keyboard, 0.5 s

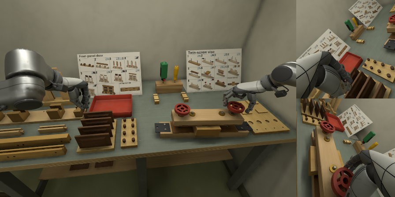R 411 438 508, 3 100 1, -75 2 66, 74, tips 11 6 134, 26 96 136, 7 96 136, -11 44 71. L -251 362 426, 0 100 0, -32 0 -95, 0, tips 18 -45 134, 26 -55 135, 6 -53 135, -11 -45 65. Base. Head -1 37. Camera 1415, 0 61 79, 100 0 0

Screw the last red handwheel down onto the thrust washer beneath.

R> a1 q46 j1 x8 thumb 1 4 0 index 0 -4 0 middle 0 -5 0
